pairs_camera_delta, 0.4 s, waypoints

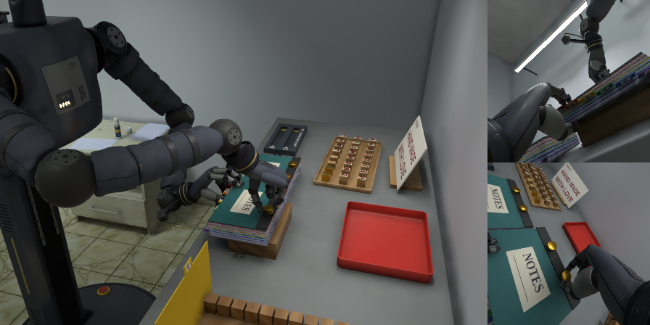R 56 101 1004, 1 89 45, 95 -15 28, 10, tips 15 30 124, 15 64 125, 7 45 62, -10 43 56, -22 42 51. L -18 76 1149, 94 27 -20, -15 86 48, 35, tips 15 -21 124, 23 -71 125, 7 -71 125, -11 -43 55, -22 -42 51. Base. Camera 1433, -2 -89 -45

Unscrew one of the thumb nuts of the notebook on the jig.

R: position x=+0 y=-2 z=-1 rotation rx=-0.4 ry=-32.0 rz=-16.4 grip=-10 thumb thumb_x=+1 thumb_y=+16 thumb_z=-5 index index_x=+2 index_y=-17 index_z=-6 middle middle_x=+0 middle_y=+0 middle_z=+0 ring ring_x=+0 ring_y=+0 ring_z=+0 little little_x=+0 little_y=+0 little_z=+0 | L: position x=-1 y=-1 z=+0 rotation rx=+0.2 ry=-0.1 rz=+0.3 grip=-15 thumb thumb_x=+4 thumb_y=-45 thumb_z=-20 index index_x=-3 index_y=+22 index_z=-7 middle middle_x=-1 middle_y=+20 middle_z=-8 ring ring_x=+1 ring_y=+0 ring_z=-1 little little_x=+0 little_y=+0 little_z=+0 | base forward=+0 left=+0 turn_left=+0.0
